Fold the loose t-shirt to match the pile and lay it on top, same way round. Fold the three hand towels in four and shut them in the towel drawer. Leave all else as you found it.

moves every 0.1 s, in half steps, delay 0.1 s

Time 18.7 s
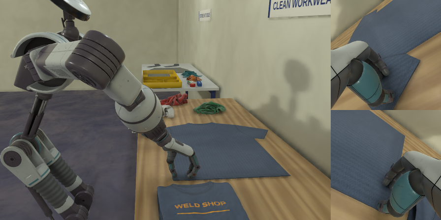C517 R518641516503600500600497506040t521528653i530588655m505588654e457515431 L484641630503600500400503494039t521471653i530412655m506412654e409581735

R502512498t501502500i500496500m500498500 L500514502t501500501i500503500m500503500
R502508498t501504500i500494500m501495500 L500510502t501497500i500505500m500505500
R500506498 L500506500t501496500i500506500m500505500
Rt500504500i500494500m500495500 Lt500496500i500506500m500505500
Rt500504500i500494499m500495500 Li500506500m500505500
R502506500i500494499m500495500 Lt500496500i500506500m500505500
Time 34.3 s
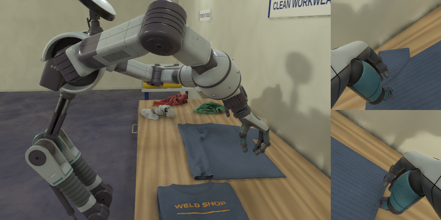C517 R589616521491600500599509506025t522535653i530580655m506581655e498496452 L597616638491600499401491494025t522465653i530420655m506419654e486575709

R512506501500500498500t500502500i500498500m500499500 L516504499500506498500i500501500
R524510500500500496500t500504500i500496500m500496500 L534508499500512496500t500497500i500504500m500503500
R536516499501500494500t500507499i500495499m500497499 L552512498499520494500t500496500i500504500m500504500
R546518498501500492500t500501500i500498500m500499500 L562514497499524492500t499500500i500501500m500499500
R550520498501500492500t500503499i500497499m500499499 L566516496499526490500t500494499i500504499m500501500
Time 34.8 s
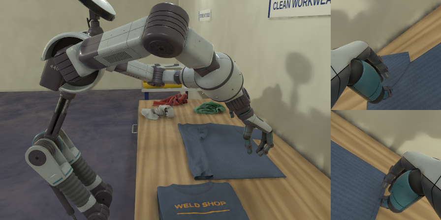C517 R595618520494600500600506506016t522540653i530576654m506577654e500498453 L604617638494600500400494504019t522462653i530423655m506422654e488575707

R550522500499500490500t501509497i499493498m500496499 L568516496497528488500t499500500i500501500
R550522498499500488500t499500500i500499500m500499500 L566518496497528488500t500498500i500502500m500501500e522498474
R550524500501500488500t500503500i500498500m500499500 L566520496499528488500t501490497i500507498m500503499e524496472
R550526500t499495502i500505501m500501501 L568526498499526492500t500501500i500499500m500499500
R548530498 L570534498498526496500t500496499i500502499m500502500
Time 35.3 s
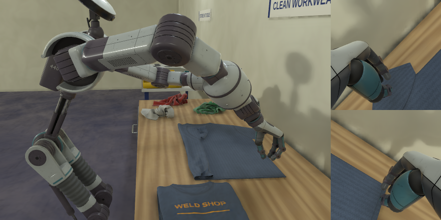C517 R608624520502600500600498506010t522544652i530573654m506576654e506504458 L622622636502600500404502529009t522455652i530428653m506423654e494575700

R546532496 L572536500498524498500t499505502i500495501m500500501
R542534496 L568540500500524498500t500501500i500500501
R534530497 L554536499500520498500t500504501i500497501
R524520500 L540524499500514498500
R512510499 L522512500500508498500
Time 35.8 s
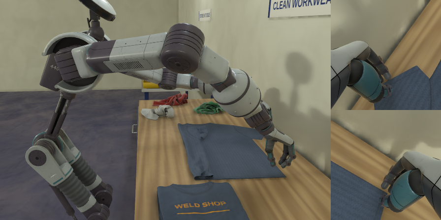C517 R619632520502600500600497507016t521540653i530576654m506576655e512511465 L638632636502600498412503547015t521459653i530425655m506423655e505574682

Lm500501500
hold
hold
R500510500 L502508500
R502518498 L506516497
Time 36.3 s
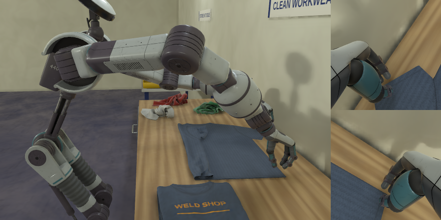C517 R620632520503600500600497506016t521540653i530576654m506576655e513512466 L640632636503600498413503549016t521461653i530424655m506424655e508573678

R502524498 L509524493
R502524500 L509524493
R500526500 L508526495
R500526500 L506526497
R500524500 L502524498
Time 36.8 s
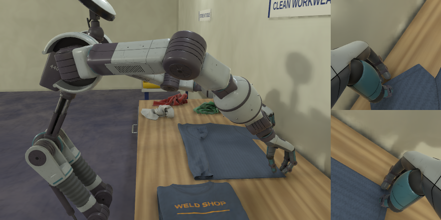C517 R620639519503600500600497506016t521540653i530576654m506576655e514516467 L642638635503600498413503549016t521461653i530424655m506424655e509574674

R500518500 L500520500
R500510500 L500514502
hold
Rt501499500
Rt501498500
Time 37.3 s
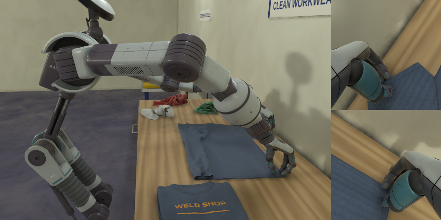C517 R620641520503600500600497506015t521541653i530576654m506576655e515518468 L642640635503600498413504549016t521460653i530424655m506424655e510575671

R502510498t501501500i500499500m500498500 Lt500500501i500502500m500502500
R500508498t501504500i500496500m500495500 L498510502t500497501i500505500m500505500
R498508498m500495500 L496508502t500496500m500505500
R496508498i500495500m500495500 L496508504t500495500i500505500m500505500
R496506498t500503500i500495500m500495500 L496508504t500495500i500505500m500505500
R494506499t500503500i500495500m500495500 L496508504i500505500m500505500
